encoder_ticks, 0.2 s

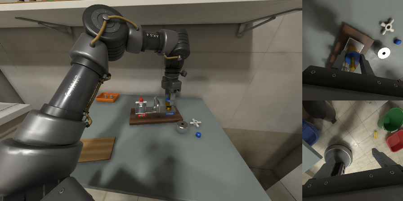R joints -14 141 31 118 -68 46 148, 400 -376 118, 0 0 -100, 0 -100 0, 110. L joints 136 12 -132 78 -71 50 107, 582 202 101, 0 -1 -100, -65 -76 0, 41. Torso joints 465. Base. Head 31 29. Camera 128 46 366, 75 45 -49, 51 -86 0
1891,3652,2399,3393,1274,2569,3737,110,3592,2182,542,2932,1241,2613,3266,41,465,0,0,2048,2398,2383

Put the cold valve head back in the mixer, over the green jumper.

1892,3651,2399,3394,1273,2569,3736,110,3585,2187,550,2942,1243,2600,3276,27,465,0,0,2048,2397,2384
